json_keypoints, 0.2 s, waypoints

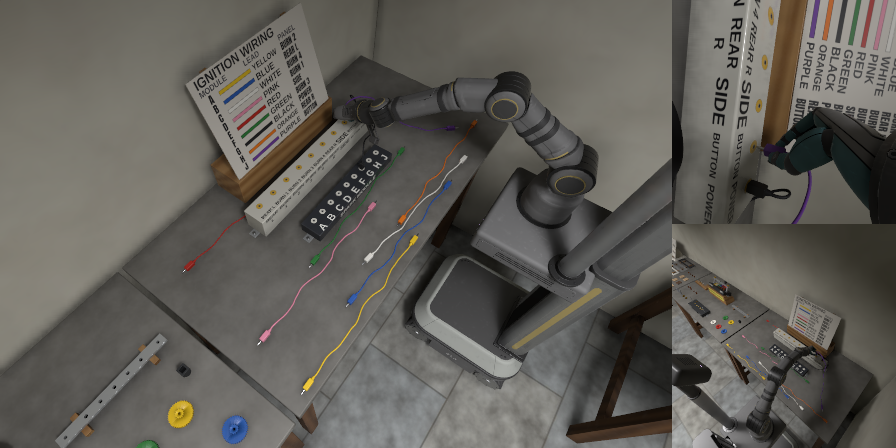R 697 70 974, 38 -60 -70, 86 50 5, 2, tips 14 29 104, 14 48 105, 6 38 53. Base. Camera 159 859 1873, 30 -43 -85, -81 -59 1
{"arm": {"points": [650.8, 142.0, 1057.9, 687.5, 64.6, 973.2, 706.2, 75.4, 974.2], "thumb": [13.6, 28.7, 104.0], "index": [13.7, 48.1, 105.1], "middle": [5.7, 37.9, 52.6]}, "base": [0.0, 0.0, 0.000]}

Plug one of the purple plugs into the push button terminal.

{"arm": {"points": [650.7, 141.5, 1052.3, 688.1, 64.3, 967.7, 705.4, 74.4, 968.6], "thumb": [17.1, 51.7, 93.9], "index": [17.2, 26.0, 93.9], "middle": [5.7, 37.8, 53.1]}, "base": [0.1, 0.1, 0.000]}
